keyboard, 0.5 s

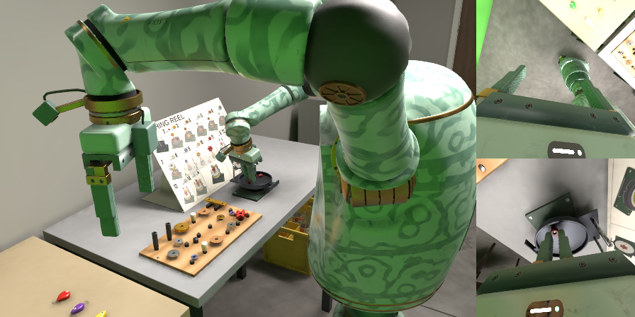R 17 611 1306, 17 97 17, -71 0 71, 12. L -158 270 511, 0 100 0, 17 0 99, 110. Base. Camera 670, -1 38 92, 100 4 0

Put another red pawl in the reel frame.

R> f7 x10
